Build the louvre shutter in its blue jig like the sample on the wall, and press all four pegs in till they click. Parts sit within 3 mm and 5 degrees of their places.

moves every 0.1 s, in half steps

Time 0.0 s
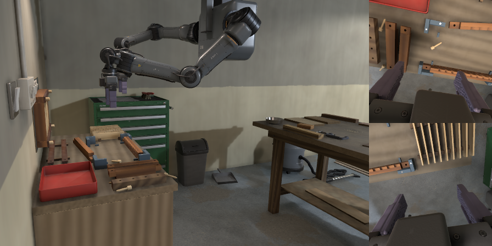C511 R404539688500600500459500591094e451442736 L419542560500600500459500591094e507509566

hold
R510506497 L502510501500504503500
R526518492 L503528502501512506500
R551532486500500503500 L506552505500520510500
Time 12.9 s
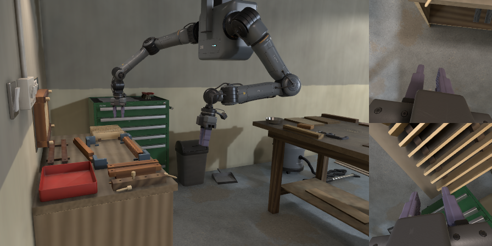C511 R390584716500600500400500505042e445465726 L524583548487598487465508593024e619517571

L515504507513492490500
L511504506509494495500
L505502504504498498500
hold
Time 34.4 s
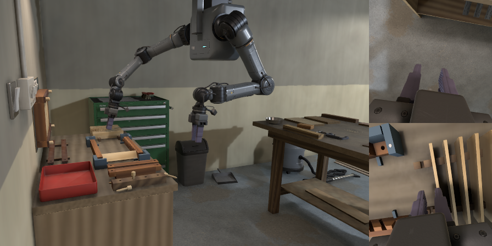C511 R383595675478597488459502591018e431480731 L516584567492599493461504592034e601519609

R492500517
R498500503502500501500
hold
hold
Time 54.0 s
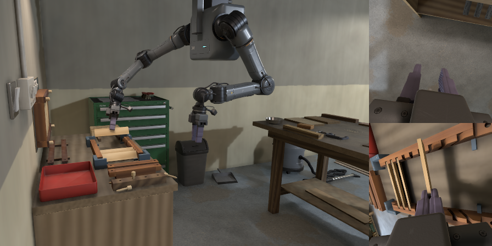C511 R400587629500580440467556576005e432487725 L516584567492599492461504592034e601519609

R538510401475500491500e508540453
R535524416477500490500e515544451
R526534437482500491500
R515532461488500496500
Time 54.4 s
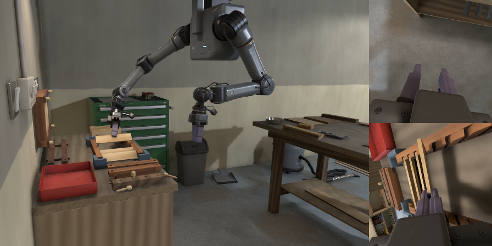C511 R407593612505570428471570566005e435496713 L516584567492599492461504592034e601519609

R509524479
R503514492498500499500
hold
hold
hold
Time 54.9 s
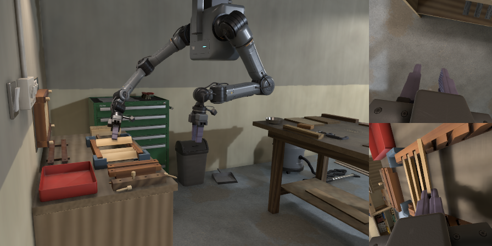C511 R408595610506568427471571564005e437499710 L516584567492599492461504592034e601519609

R504506495502500501500
R507514488
R509520479
R510526477
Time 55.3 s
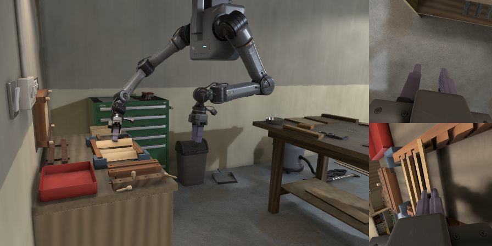C511 R409598607505569428471570565005e438501707 L516584567492599492461504592034e601520609

R512528474
R512528474
R509524479
R507518485
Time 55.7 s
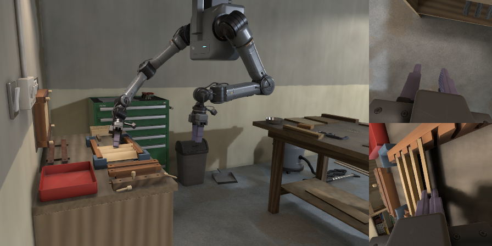C511 R411604602506569428471570565005e441505699 L516584567492599492461504592034e601520609

R503510492
hold
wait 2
R501500498500500500510
R501500498500500500509
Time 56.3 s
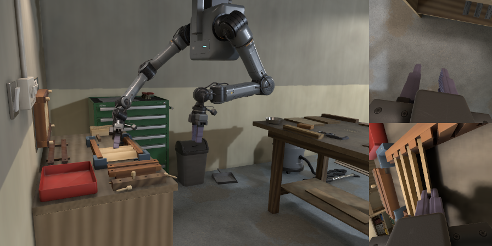C511 R412605601505569428471570565005e442506697 L516584567492599492461504592034e601520609

hold
hold
hold
R499500502
R498498503
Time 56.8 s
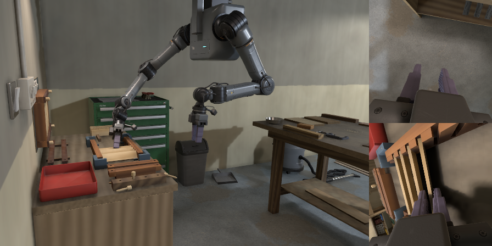C511 R412605601505569428471570565014e442506697 L516584567492599492461504592034e601520609

R493486515
R487472530502500501500
R475468559508500503500e474466561
R465470582514500505504e472458566
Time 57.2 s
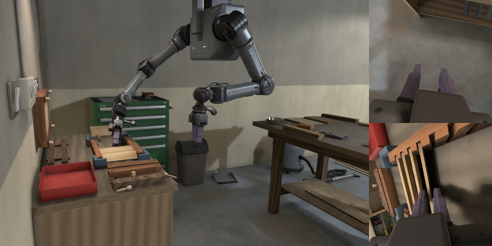C511 R409600608504571430470568567014e438501706 L516584567492599492461504592034e601520610

R460482595517500508500e477458563
R460494601521500509500
R462498602525500509500
R458496601524500511500
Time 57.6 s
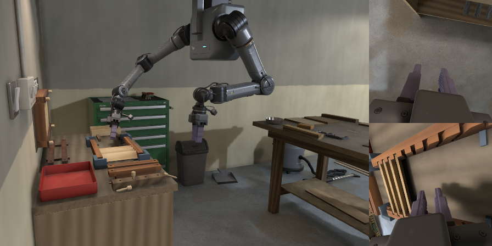C511 R400597630499581442466554577018e434493719 L516584567492599493461504592034e601520610

R458498601523498510500
R459498602523498510500e490464535
R459496602524500511500
R459494602524500511500
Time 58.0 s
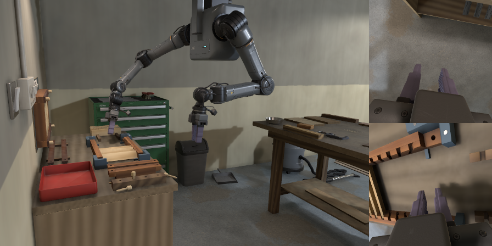C511 R391597653492590457462537585018e432485728 L516584567492599493461504592034e601520610

R458496604525500509500
R458496601524500511500
R458496601524500511500e499474522
R459496602523500510500e497476518
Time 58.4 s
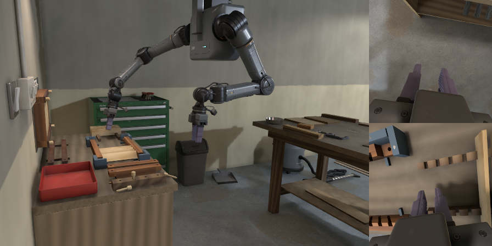C511 R382596676484595475459517590018e432480734 L516584567492599493461504592034e601520610

R461494591521500509500
R469496577520500507500
R479496557515500507500
R486498537509502505500
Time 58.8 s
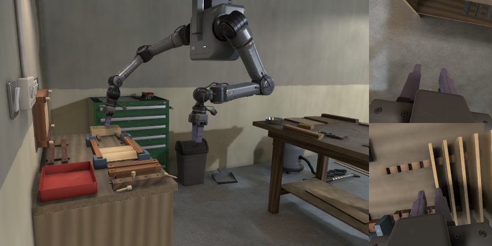C511 R374595694478597488459502591018e433477737 L516584567492599492461504592034e601520610

R492500517
hold
hold
hold
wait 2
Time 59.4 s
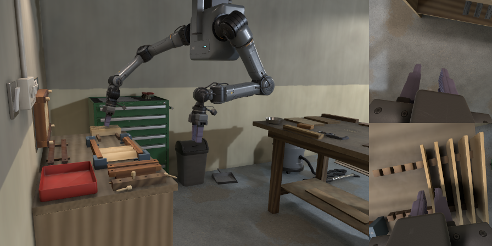C511 R373595696477597490459500591018e433477737 L516584567492599492461504592034e601520610

R501520498500498500500
R501538498
R501538498
R500528500
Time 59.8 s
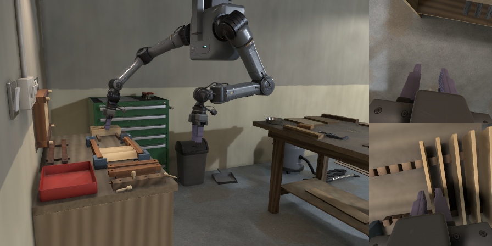C511 R374601695478597490459500591018e433481734 L516584567492599492461504592034e601520609

R499516502
hold
hold
R500500500500500500482
hold
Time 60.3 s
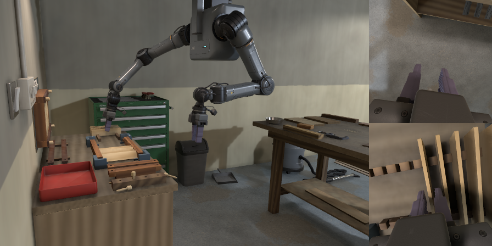C511 R373603696477597490459500591018e433482733 L516584567492599492461504592034e601520609

hold
hold
hold
hold
R500496500
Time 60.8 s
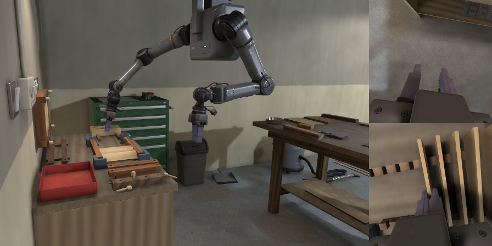C511 R373603696477597490459500591005e433482733 L516584567492599492461504592034e601520610

R500478500
R500456500e496468522
R500432493497500500500e497452533
R507418480494500498500
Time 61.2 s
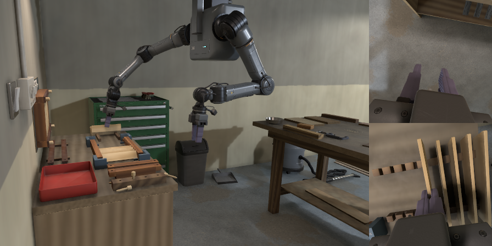C511 R374594695477597489459500591005e433476738 L516584567492599493461504592034e601520610

R522440449488500493500
R534474413479500489500
R542496396473500486500
R542502396471500488500e496516482
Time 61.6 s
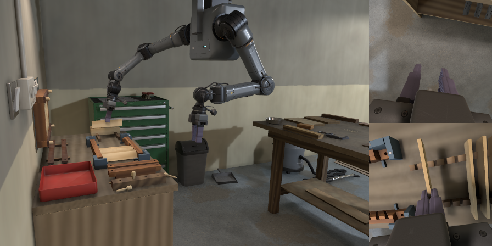C511 R380585678484596475459517590005e433474739 L516584567492599492461504592034e601520609

R540504399473500489500e497516480
R540504399473500489500e495526474
R541502398473500486500e499528474
R540502399473500486500e499530472
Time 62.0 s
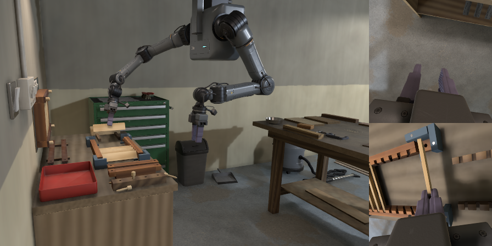C511 R390586656493589456462539584005e432479734 L516584567492599492461504592034e601519609

R540502399471500488500e500532470
R540502399473500489500
R540506402474500488500
R539510404474500488500
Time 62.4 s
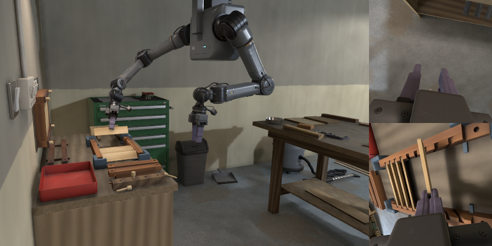C511 R398587633501579438467559574005e433487726 L516584567492599492461504592034e601520609

R532522419477500490500
R525534438482500494500
R515532461488500496500
R509524479494500498500
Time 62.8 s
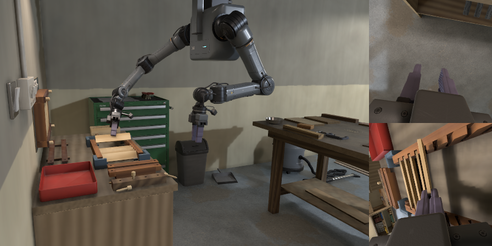C511 R404593619506569428471570565005e436497716 L516584567492599492461504592034e601520609

R502514494
hold
hold
hold
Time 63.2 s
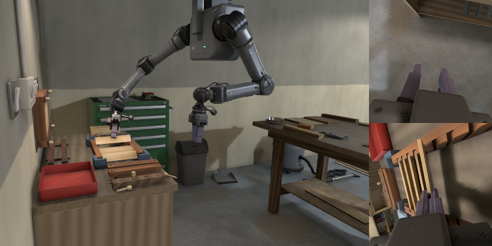C511 R404595618506569427471571564005e436498715 L516584567492599492461504592034e601520609

R505506494
R507514488500502500500e501504486
R510520480
R510526477
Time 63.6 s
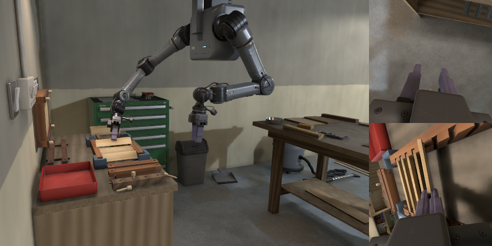C511 R406597615505568427471571565005e437499712 L516584567492599492461504592034e601520609

R514530475
R515530474
R513526477
R511520483
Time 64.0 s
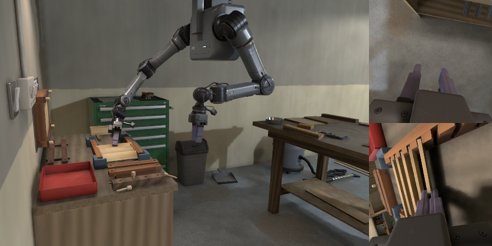C511 R408604609505568427471571565005e440503704 L516584567492599492461504592034e601520609

R506510492
hold
hold
R502500501501498498510
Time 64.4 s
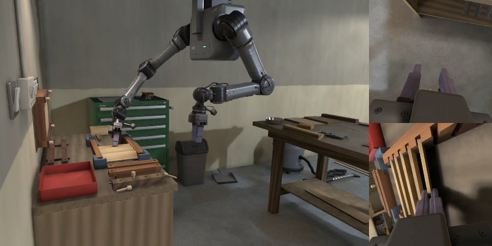C511 R409605609505569427471571565005e440504703 L516584567492599492461504592034e601520609

R502500501501498498509
hold
R501500498500500500500
R495492506
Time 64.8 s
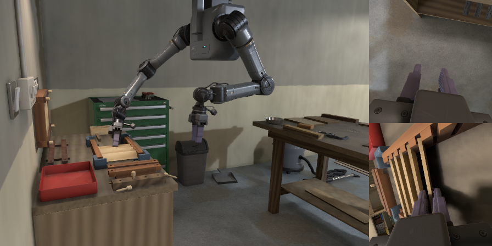C511 R409605609505569428471571565014e440504702 L516584567492599492461504592034e601520609

R491478521
R480468545503500502500
R468468571509500505500
R461476586515500507504e478456559
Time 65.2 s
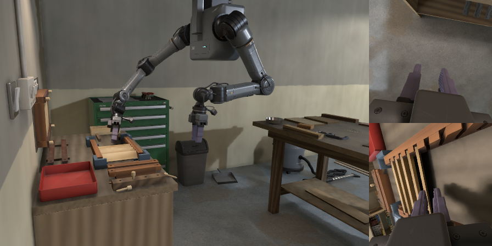C511 R404599621503572431469566568014e437499713 L516584567492599493461504592034e601520610

R460488595521500509500e481454551
R460496598523500510500e486460545
R460498601525500509500
R459498602525500509500
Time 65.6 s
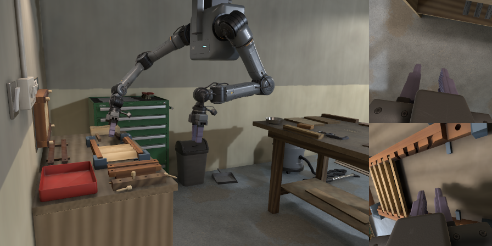C511 R395597643497584445465550579018e434490723 L516584567492599493461504592034e601519609

R458498601524498511500
R459496600524498511500
R459496600524500511500e495468529
R458496601524500511500e496470525
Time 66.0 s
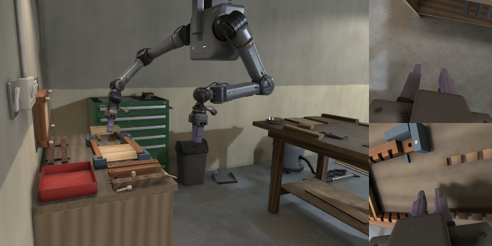C511 R385597666490592462461532586018e433483731 L516584567492599492461504592034e601520609

R459496602524500511500e499474524
R460496601523500510500e500478523
R459496600525500509500e499482514
R460494595523500510500e500484513
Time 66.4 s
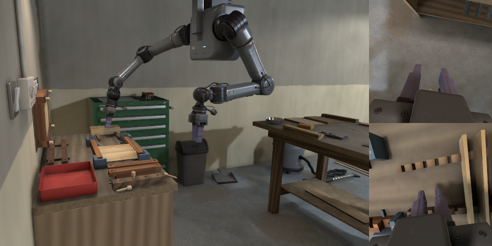C511 R377596686483596477459514590018e433478736 L516584567492599493461504592034e601520610

R465494584520500510500e500486513
R474498566517500508500
R483498542512500504500
R489498524
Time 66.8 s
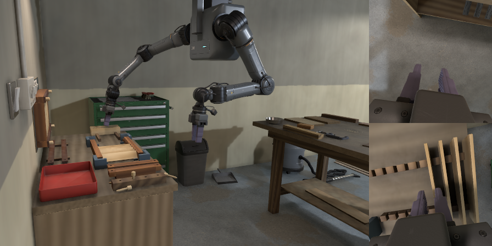C511 R371595701478597489459501591018e433476738 L516584567492599492461504592034e601519609

hold
hold
hold
hold
hold
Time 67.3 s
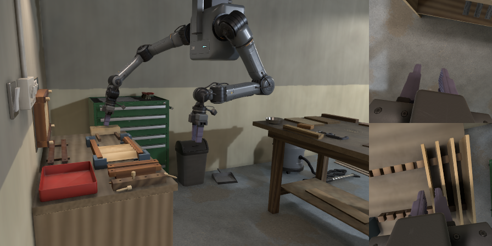C511 R371595702478597489459500591018e433476738 L516584567492599492461504592034e601519609

R500518500502500501500
R498536499
R500540497
R500530500
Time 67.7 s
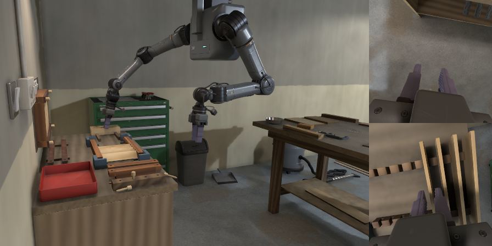C511 R371601702477597490459500591018e433480734 L516584567492599492461504592034e601519609

R499516502
R499504502
hold
R500500500500500500482
R500500500
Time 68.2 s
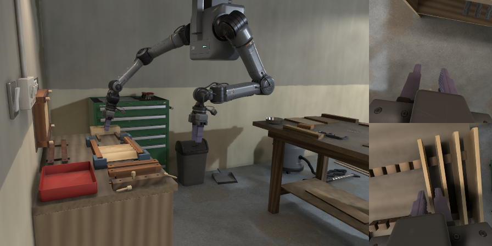C511 R371603702477597490459500591018e433482733 L516584567492599492461504592034e601519609

hold
hold
hold
hold
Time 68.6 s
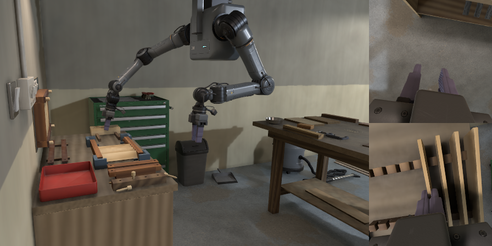C511 R371603702477597490459500591005e433482733 L516584567492599492461504592034e601519609

R500496500
R500480500
R500458500
R502432494497500500500
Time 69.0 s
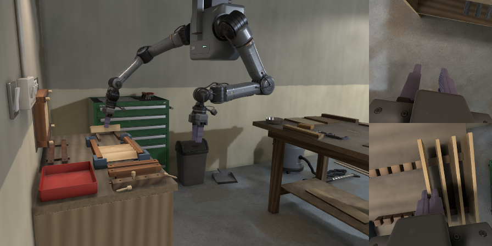C511 R371596702477597490459500591005e433479736 L516584567492599492461504592034e601519609

R506418482494500498500e501448541
R519440449488500493500e498464519
R533472417479500489500e497492500
R542494399473500486500e497510490
